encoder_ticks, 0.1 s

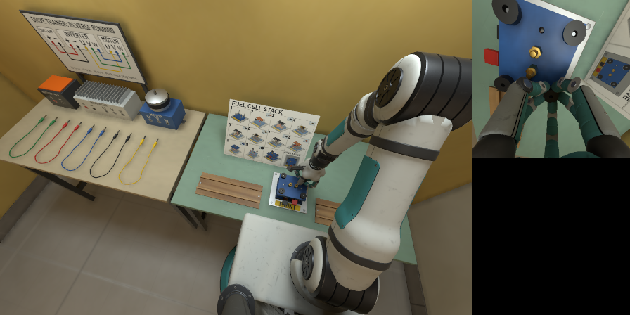R joints 2 34 129 1 17 34, 445 -12 88, 0 0 -100, 80 -60 0, 19, tips 0 -18 146, 16 -7 145, 11 13 145, -9 15 145, -17 -5 145. Torso joints 839. Base. Camera 8 205 909, 50 13 -86, 25 -97 0
2073,2436,3517,2060,2239,2430,19,0,-18,146,16,-7,145,11,13,145,-9,15,145,-17,-5,145,839,0,0,2048

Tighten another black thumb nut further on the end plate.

2075,2432,3519,2057,2243,2442,15,0,-19,146,16,-8,145,12,13,145,-9,16,145,-17,-5,146,838,0,0,2048
